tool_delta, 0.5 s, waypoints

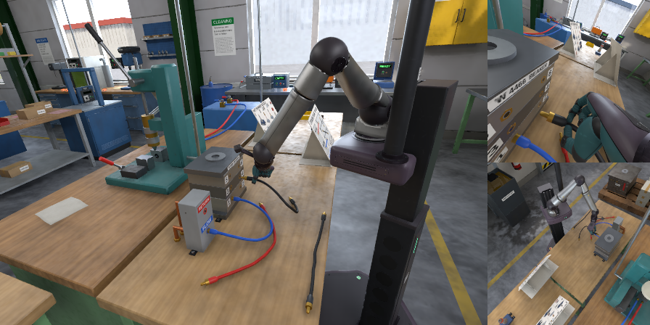R 16 527 947, -28 95 14, 35 -4 94, 1, tips 17 34 107, 19 54 109, 6 46 62, -10 43 55, -22 42 50. Base. Camera 664, -3 42 91, 100 6 0

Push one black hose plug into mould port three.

R500463532472493506499t503521487i505479484m500500500r500500500l501500500 B500500500
